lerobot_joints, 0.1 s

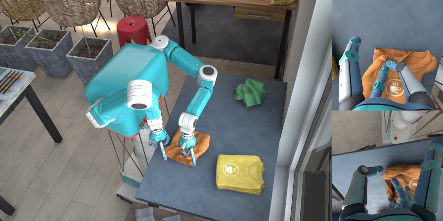R joints 135 29 -133 144 80 -24 81, 240 -145 89, 0 0 -100, 70 71 0, 30, tips 0 -22 123, 96 0 109, 0 21 124, -97 0 108. L joints 83 6 -75 81 -101 77 -36, 377 -124 65, -1 -19 -98, -58 -80 16, 0, tips 0 4 124, 75 0 122, 0 -4 127, -75 0 122. Torso joints 418. Base. Camera 841 -870 1369, -40 54 -74, 87 48 -12
{"right_j1.pos": 135.1, "right_j2.pos": 28.8, "right_j3.pos": -133.4, "right_j4.pos": 143.8, "right_j5.pos": 80.3, "right_j6.pos": -24.0, "right_j7.pos": 81.4, "right_grip.pos": 24, "right_thumb_x.pos": 0.0, "right_thumb_y.pos": -22.0, "right_thumb_z.pos": 123.0, "right_index_x.pos": 96.0, "right_index_y.pos": 0.0, "right_index_z.pos": 108.8, "right_middle_x.pos": 0.0, "right_middle_y.pos": 21.4, "right_middle_z.pos": 123.5, "right_ring_x.pos": -96.6, "right_ring_y.pos": 0.0, "right_ring_z.pos": 108.3, "left_j1.pos": 83.3, "left_j2.pos": 6.4, "left_j3.pos": -74.6, "left_j4.pos": 80.6, "left_j5.pos": -100.5, "left_j6.pos": 77.3, "left_j7.pos": -36.5, "left_grip.pos": 0, "left_thumb_x.pos": 0.0, "left_thumb_y.pos": 3.6, "left_thumb_z.pos": 123.8, "left_index_x.pos": 75.3, "left_index_y.pos": 0.0, "left_index_z.pos": 121.8, "left_middle_x.pos": 0.0, "left_middle_y.pos": -4.1, "left_middle_z.pos": 127.1, "left_ring_x.pos": -75.5, "left_ring_y.pos": 0.0, "left_ring_z.pos": 121.7, "t1.pos": 418.2, "forward.pos": 0.0, "left.pos": 0.0, "turn_left.pos": 0.0}

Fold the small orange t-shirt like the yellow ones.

{"right_j1.pos": 135.1, "right_j2.pos": 28.8, "right_j3.pos": -133.4, "right_j4.pos": 143.8, "right_j5.pos": 80.3, "right_j6.pos": -24.0, "right_j7.pos": 81.3, "right_grip.pos": 24, "right_thumb_x.pos": 0.0, "right_thumb_y.pos": -21.8, "right_thumb_z.pos": 123.7, "right_index_x.pos": 96.1, "right_index_y.pos": 0.0, "right_index_z.pos": 108.9, "right_middle_x.pos": 0.0, "right_middle_y.pos": 21.5, "right_middle_z.pos": 123.5, "right_ring_x.pos": -96.7, "right_ring_y.pos": 0.0, "right_ring_z.pos": 108.5, "left_j1.pos": 82.8, "left_j2.pos": 6.0, "left_j3.pos": -74.1, "left_j4.pos": 79.0, "left_j5.pos": -101.0, "left_j6.pos": 75.4, "left_j7.pos": -37.9, "left_grip.pos": 0, "left_thumb_x.pos": 0.0, "left_thumb_y.pos": -28.4, "left_thumb_z.pos": 94.8, "left_index_x.pos": 75.1, "left_index_y.pos": 0.0, "left_index_z.pos": 121.7, "left_middle_x.pos": 0.0, "left_middle_y.pos": 45.7, "left_middle_z.pos": 75.5, "left_ring_x.pos": -75.3, "left_ring_y.pos": 0.0, "left_ring_z.pos": 121.6, "t1.pos": 418.2, "forward.pos": -0.3, "left.pos": 0.0, "turn_left.pos": 0.0}
